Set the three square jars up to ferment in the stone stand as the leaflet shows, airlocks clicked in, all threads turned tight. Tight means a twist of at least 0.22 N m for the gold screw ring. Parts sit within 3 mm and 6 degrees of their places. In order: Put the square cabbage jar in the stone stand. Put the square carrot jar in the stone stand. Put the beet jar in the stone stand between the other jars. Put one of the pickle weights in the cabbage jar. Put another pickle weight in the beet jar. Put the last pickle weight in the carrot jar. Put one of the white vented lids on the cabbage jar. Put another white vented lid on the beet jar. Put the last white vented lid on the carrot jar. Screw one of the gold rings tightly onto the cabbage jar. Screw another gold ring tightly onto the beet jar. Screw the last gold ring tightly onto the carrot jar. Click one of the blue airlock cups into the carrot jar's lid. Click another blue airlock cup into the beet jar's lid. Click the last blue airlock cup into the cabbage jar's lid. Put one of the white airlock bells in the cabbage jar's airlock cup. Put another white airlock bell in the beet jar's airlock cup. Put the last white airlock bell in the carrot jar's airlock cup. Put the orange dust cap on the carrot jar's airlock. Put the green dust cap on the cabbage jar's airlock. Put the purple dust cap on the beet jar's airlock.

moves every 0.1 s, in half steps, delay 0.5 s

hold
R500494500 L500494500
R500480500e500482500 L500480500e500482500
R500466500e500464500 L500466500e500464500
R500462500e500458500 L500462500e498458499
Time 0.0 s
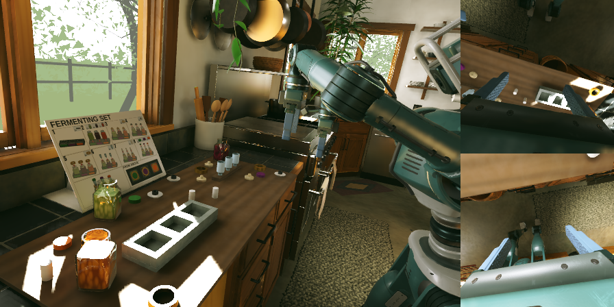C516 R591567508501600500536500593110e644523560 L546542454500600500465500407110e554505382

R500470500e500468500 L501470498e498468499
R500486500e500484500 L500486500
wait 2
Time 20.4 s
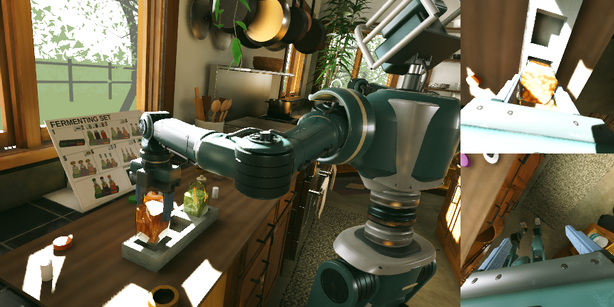C516 R623559532500600500590500543110e697514533 L462590406500600500590500457066e514534353

L502498501500496500500
L502498504500492500500
L503500505500492500500
L503504503
L503508500
L501508498
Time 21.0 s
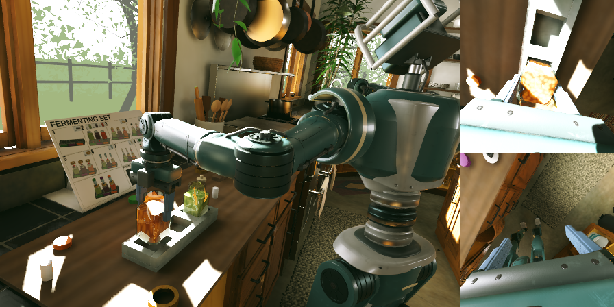C516 R623559532500600500590500543110e697514533 L462590406500600500591500458066e514534353

L500508500
L500508500
L500508500
L502508501
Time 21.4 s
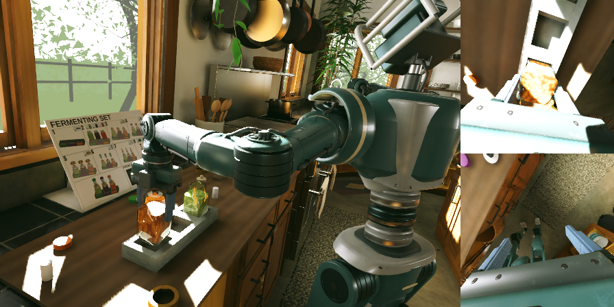C516 R623559532500600500590500543110e697514533 L463591407500600500592500462066e514534353

L503512503
L500508503
L500508503e499506502
L502508501e499506502
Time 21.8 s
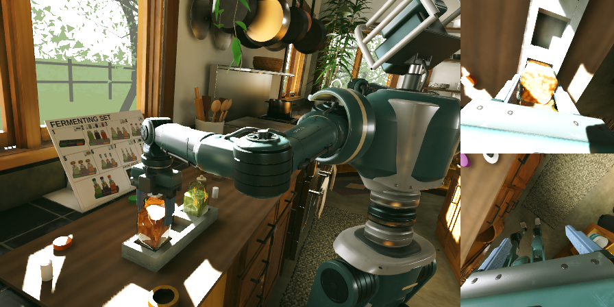C516 R623559532500600500590500543110e697514533 L463593406500600500592500462066e514533353

L503508503e504508498
L503506503e499502502
L500504503
hold
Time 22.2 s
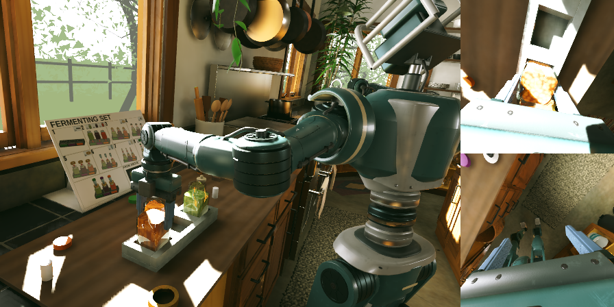C516 R623559532500600500590500543110e697514533 L463596406500600499592500461066e514534353

L500496503
hold
hold
hold
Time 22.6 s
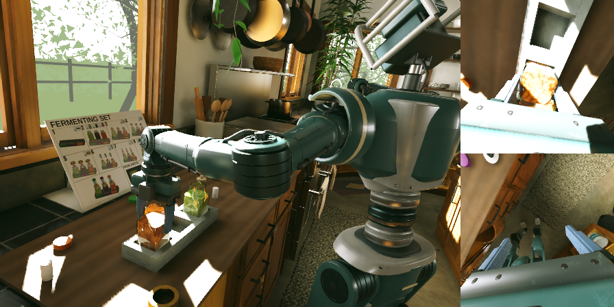C516 R623559532501600500590500543110e697515533 L463598406500600499592500461066e514534353

L500500503503498500500
L500504503
L500508503
L500498500500500500500
L500498503501500498500
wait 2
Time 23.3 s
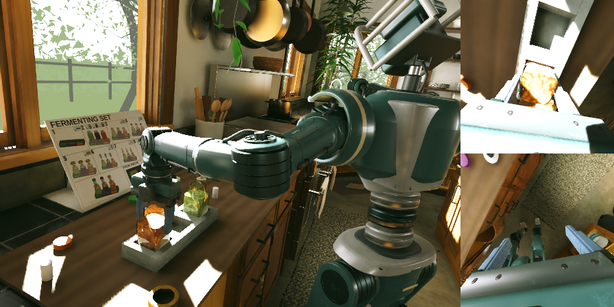C516 R623559532500600500590500543110e697515533 L463598406500600500592500462066e514534353

hold
hold
L500496500500500500500
hold
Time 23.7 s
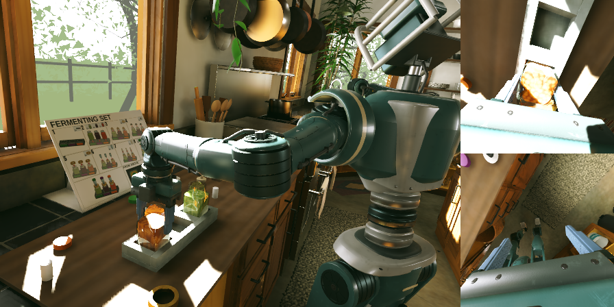C516 R623559532500600500590500543110e697515533 L463598406500600499592500462066e514534353

hold
hold
L500500500500500500512
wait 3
L500500500
L502476501503498500500
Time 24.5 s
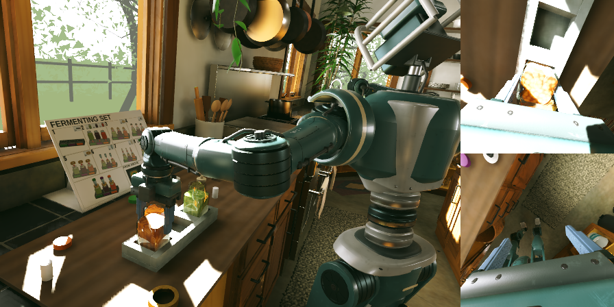C516 R623559532500600500590500543110e697515533 L463598406500600500592500461066e514534353

L502444501
L501422514503496500500e493496505
L500414537501492498500e477500517
L500434571500484500500
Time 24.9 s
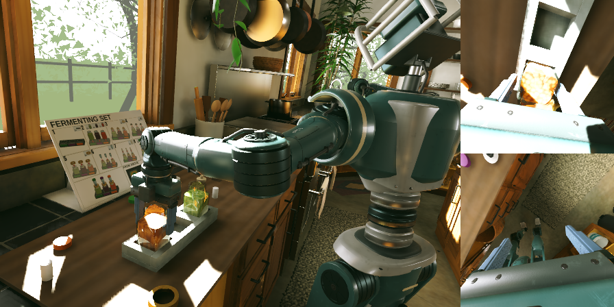C516 R623559532500600500590500543110e697515533 L463598406500600499592500461078e513534353

L498464604500474500500
L499490621498466499500
L498498625498460499526
L498500625500458500500
